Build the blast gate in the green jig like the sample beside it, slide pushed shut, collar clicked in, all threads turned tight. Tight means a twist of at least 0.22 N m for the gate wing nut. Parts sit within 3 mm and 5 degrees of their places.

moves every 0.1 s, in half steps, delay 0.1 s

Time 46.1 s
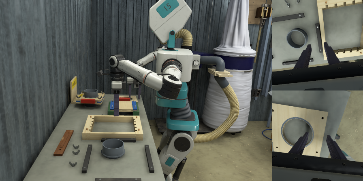C516 R501652721500600500599500514064e554559769 L479614539500600500493500600044e538565497

hold
hold
R500500500500498500460
R500500500500498500460
R500500500500500500460
hold
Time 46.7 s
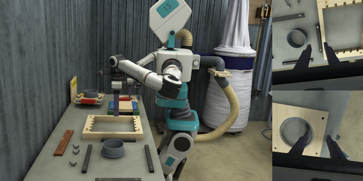C516 R501653721500600500599500515064e554559769 L479614539500600500493500600044e538565497

hold
R500500500500500500460
hold
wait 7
R500480500
R500458500
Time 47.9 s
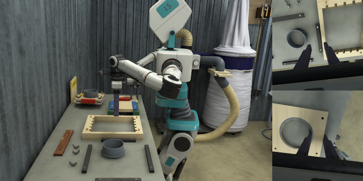C516 R501652721500600500599500515039e554559769 L479614539500600500493500600044e538565497

R497430497
R498410488
R500408463
R500424432500502500500e452462486
R498454408500504500500e421454475
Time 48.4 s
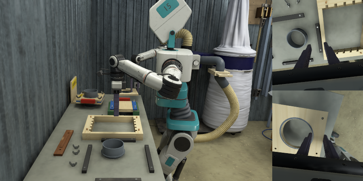C516 R501632716500600500599500514039e552553768 L479614539500600500493500600044e538565497

R498480392500504500500e400456461
R497496385e391466451
R499500383498502501500e391470438
R499500383498504501500e396474428
R499500383497504500500e401478413
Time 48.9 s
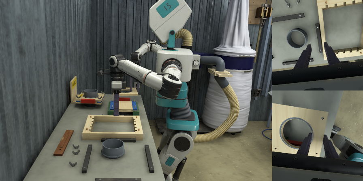C516 R501627689500600501599500512039e528544757 L479614539500600500493500600044e538565497

R496500383e410484408
R497500385497502503500e421488402
R498500392498504501500e433492402
R497502403e447498409
R499514436e467506442
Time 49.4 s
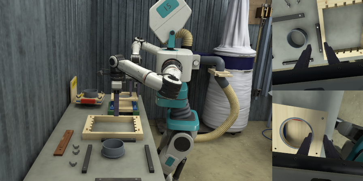C516 R501628659500600501600499508039e504540730 L479614539501600500493500600044e538565497

R498526470e484512474
R498520491
R497504500498502501500
R498498501
hold
